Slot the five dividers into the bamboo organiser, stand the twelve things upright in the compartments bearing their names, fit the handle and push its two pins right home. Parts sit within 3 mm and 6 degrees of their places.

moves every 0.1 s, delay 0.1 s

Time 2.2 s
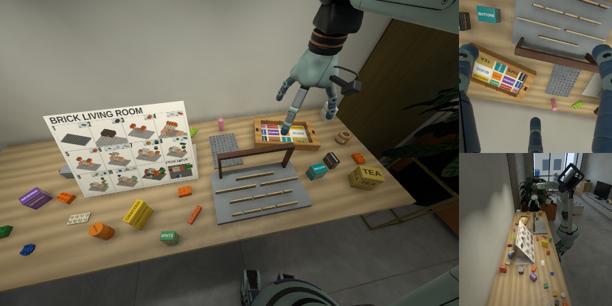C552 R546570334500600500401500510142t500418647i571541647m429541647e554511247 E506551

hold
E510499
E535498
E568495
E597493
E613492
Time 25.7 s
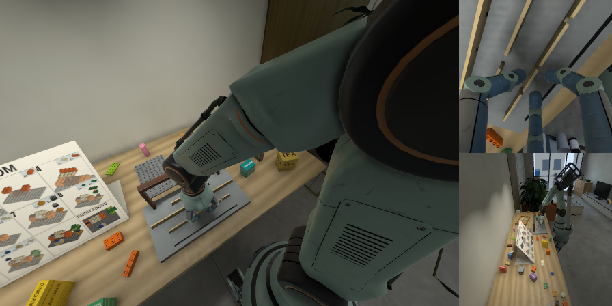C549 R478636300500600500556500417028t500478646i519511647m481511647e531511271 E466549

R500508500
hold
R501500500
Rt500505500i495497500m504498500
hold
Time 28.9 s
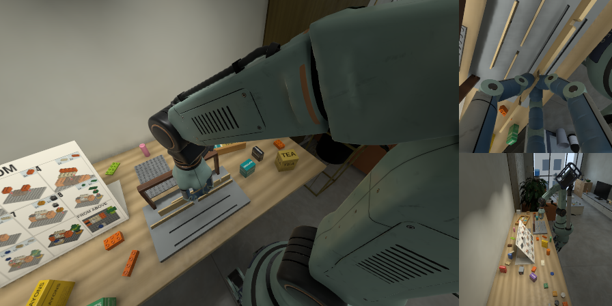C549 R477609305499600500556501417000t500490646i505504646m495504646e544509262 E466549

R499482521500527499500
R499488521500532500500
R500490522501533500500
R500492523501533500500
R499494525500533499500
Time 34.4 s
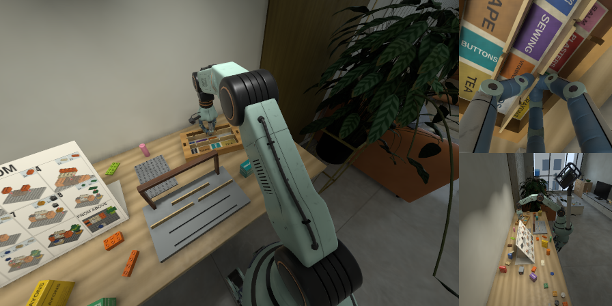C549 R476638400500600497466503594000t500490646i505504646m495504646e511549326 E466549

hold
hold
Rt500518489i480487484m520488484
R500500500t500506497i493495496m507496496
R500499500t500499500i501500500m499500500
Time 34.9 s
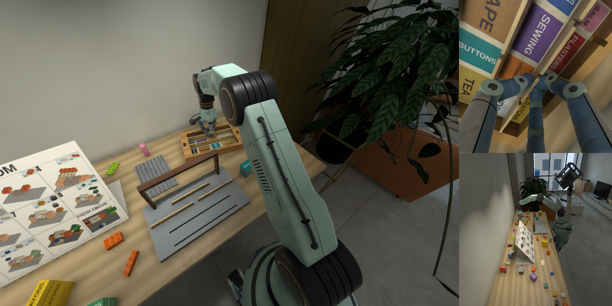C549 R476639400500600497466503594000t500490646i505504646m494504646e511550327 E466549

R500498500t500497500i503501500m498501500
R500498500t500496500i504502500m496502500
R500497500t500491499i509504500m492504500
R500497500i509504500m492504500
R500497500t500497500
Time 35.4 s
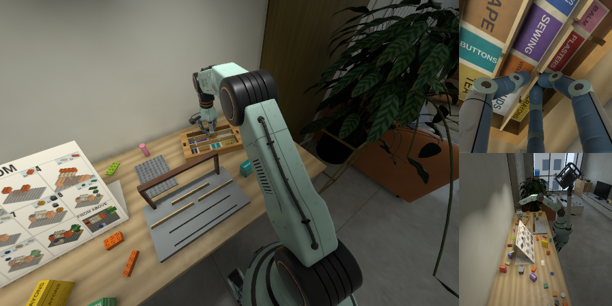C549 R476638400500600496466503594015t500482647i511507646m488507646e511549327 E466549

R500496500
R500494500
R500488500i501500501
R500481499
R500469496
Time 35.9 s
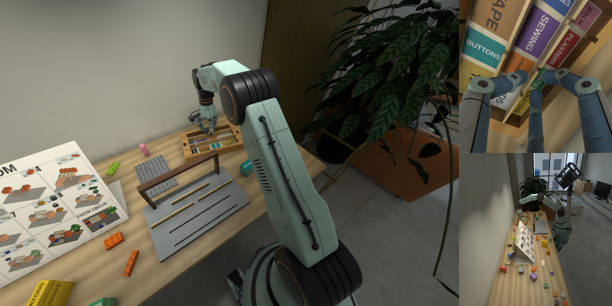C549 R476634400500600497466503594022t500481647i517510646m484510646e511548326 E466549

R498458492
R496453483500499500500
R495457474t500497500i502501500m497501500
R493464465500498500500
R491473457500496500500t500498500
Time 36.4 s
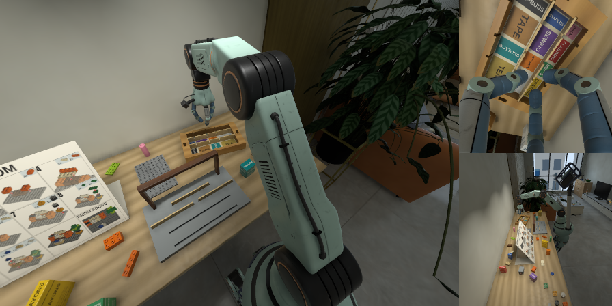C549 R474611391499600497465502593025t500479647i518510647m483510646e513538317 E466549

R490482451500495500500i501501500m499501500
R490490450500496500500
R489494449500497500500
R489495449500497499500
R490496448499496499500
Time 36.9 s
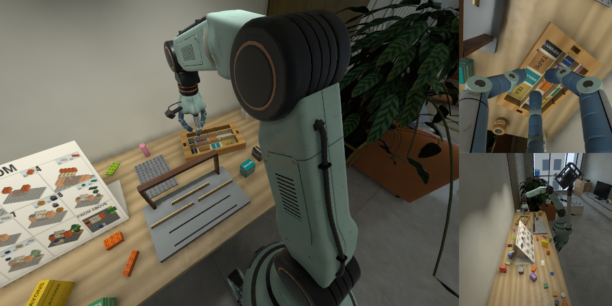C549 R468604363499600499458501591028t500478647i519511647m481511646e517522297 E466549

R489496448499496500500
R489496449500497500500
R489496448500496500500
R490496448499496500500
R489498448499497501500
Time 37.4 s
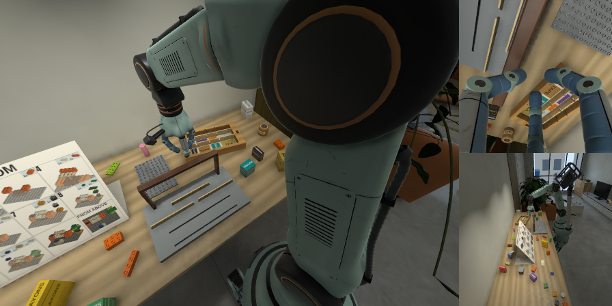C549 R463602335500600500451500587028t500478647i519511647m481511646e524514280 E466549

R489503448500496501500
R490509450500496500500
R490520455499496500500
R491531461499497500500
R494540473
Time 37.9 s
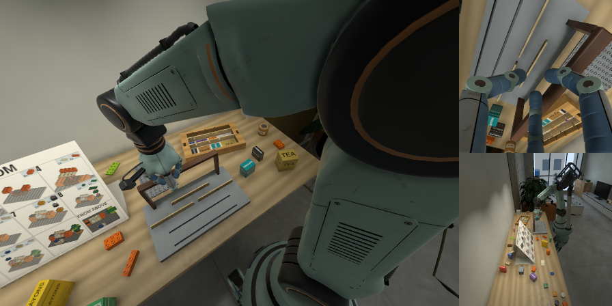C549 R457608308500600501445499583028t500478647i519511647m481511646e529512272 E466549

R496544484
R498538492
R499525497
R500513499
hold
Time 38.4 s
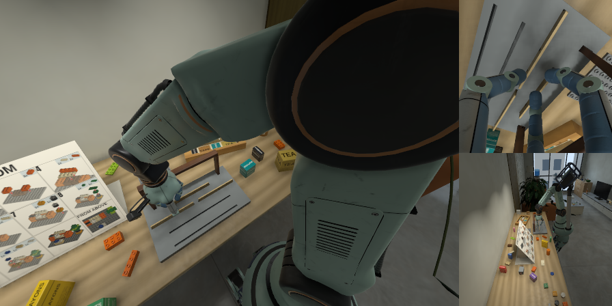C549 R456626301500600500444500583028t500478647i519511647m481511646e522513274 E466549

hold
hold
R500509500
R499519500
R499522500
R499520500
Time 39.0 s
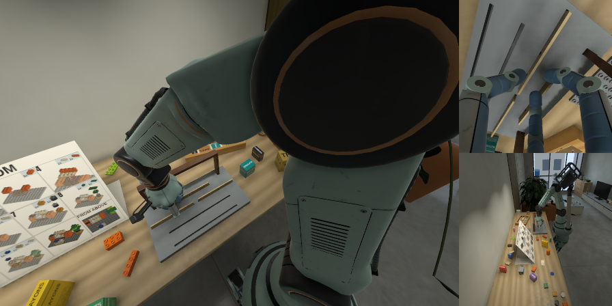C549 R455631301500600500444500583028t500478647i519511647m481511646e519514275 E466549

R500517500
R500514500
R500508500
R500503500
hold
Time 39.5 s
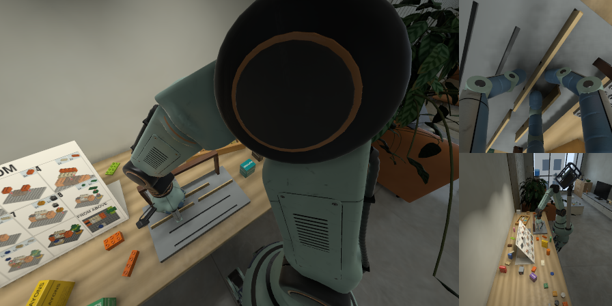C549 R455639301500600500444500583028t500478647i519511647m481511646e514516278 E466549

Rt500505500i495497500m504498500
hold
Rt500505500i495497500m504497500
Rt500505500i495497500m504497500
Rt500505500i495497500m504497500
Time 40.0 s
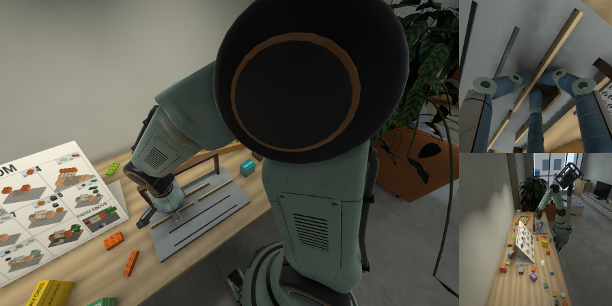C549 R455639301500600500444500583018t500483647i514508647m485509647e514517278 E466549

Rt500505500i495497500m504498500
Rt500505500i495497499m505498500
Ri494497499m505498500
Rt500500499i499499499m505497500
Rm505496499
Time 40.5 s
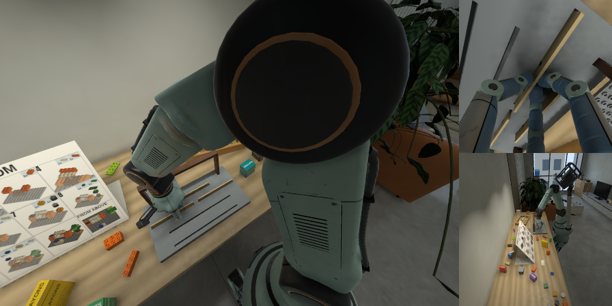C549 R455639301500600500444500583006t500489648i508506647m491506647e514517278 E466549

Rt500500499m505496499
Rt500512495i488493493m509494493
Rt500521489i478487485m518488485
Rt500526484i472483477m525484477
Rt500524485
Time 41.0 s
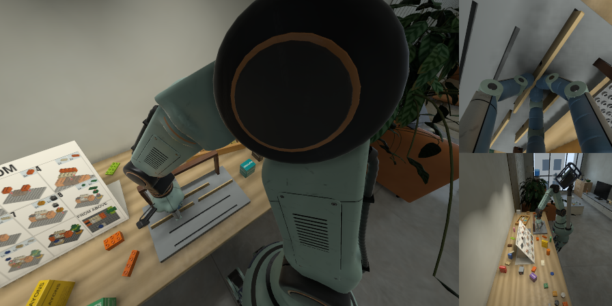C549 R455639301500600500444500583000t500490646i505504645m495504646e514517278 E466549

Rt500523486
Rm525484478
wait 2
R500495500
R500490500
R500485500
R500481500
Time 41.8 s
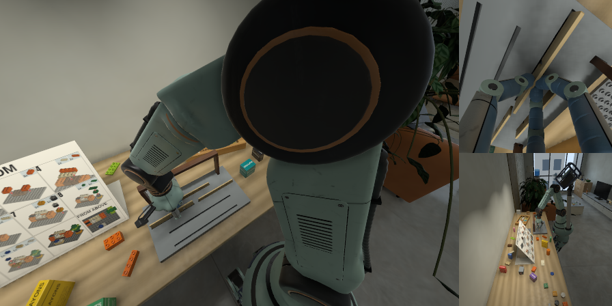C549 R455636301500600500444500583000t500490646i505504645m495504646e516516277 E466549

R500472500
R500462500
R501454500
R500448501
R500448506
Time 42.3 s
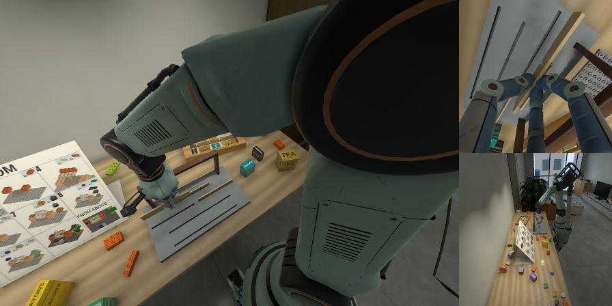C549 R455616301499600500445499583000t500490646i505504645m495504646e526512272 E466549

R500449512500499499500
R501460520499494499500
R501471528499488500500
R501482535500484500500
R501490540500482499500
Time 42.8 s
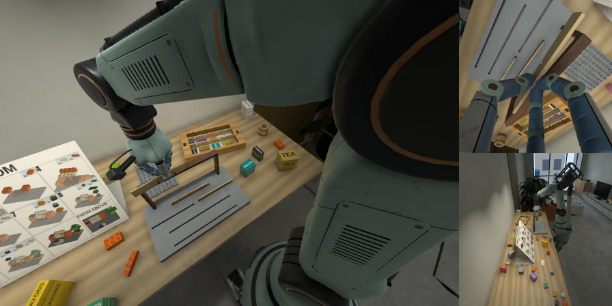C549 R456594311499600499435500576000t500490646i505504645m495504646e531511270 E466549

R501497544500481499500
R501502546501482500500
R502506547501481500500
R502510545501481500500
R502514544501481500500
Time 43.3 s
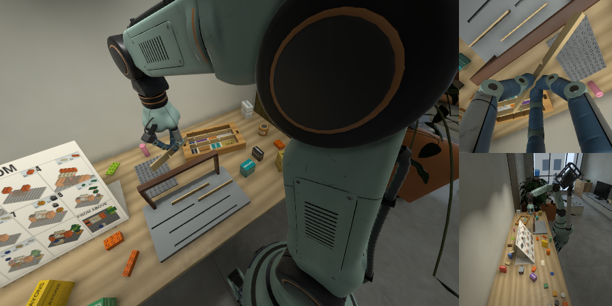C549 R457594336500600499412501548000t500490646i505504645m495504646e523514279 E466549

R502517542501482500500
R502521541501482499500
R501525540501481499500
R501528538501481500500
R501530538501481500500
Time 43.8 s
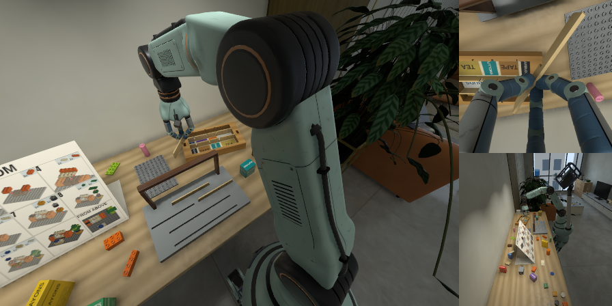C549 R458605359501600499401501514000t500490646i505504645m495504646e514522294 E466549

R502531537501481500500
R501531537501481500500
R501531536501482500500
R501529534501483500500
R501523527501486500500
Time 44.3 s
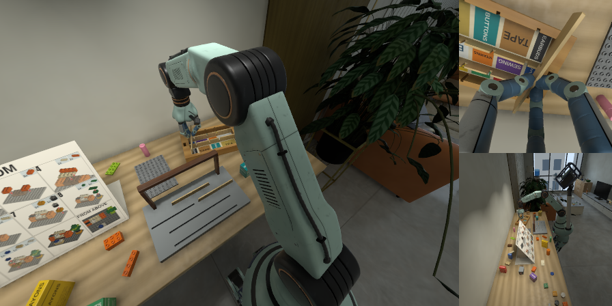C549 R459622379502600500402502479000t500490646i505504645m495504646e507535309 E466549

R501516519501491500500
R500507509501496501500
R500502502
hold
hold
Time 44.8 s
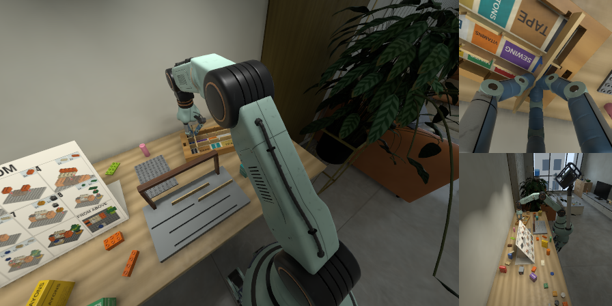C549 R459628386501600501406501467000t500490646i505504645m495504646e505541316 E466549

R500506499499499499500
R500511499499499498500
R499509499
R499505499
R500504500
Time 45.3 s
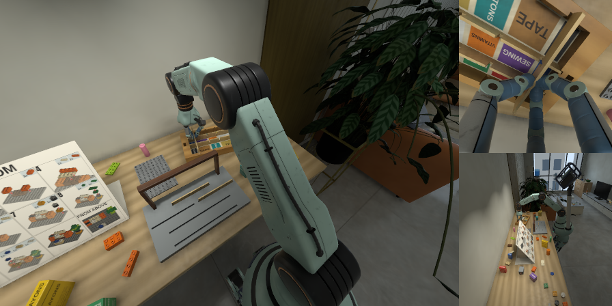C549 R459631385503600500406502467000t500490646i505504645m495504646e504543317 E466549

R500504501
hold
R500501501
R500502501501499500500
R500504500502499501500
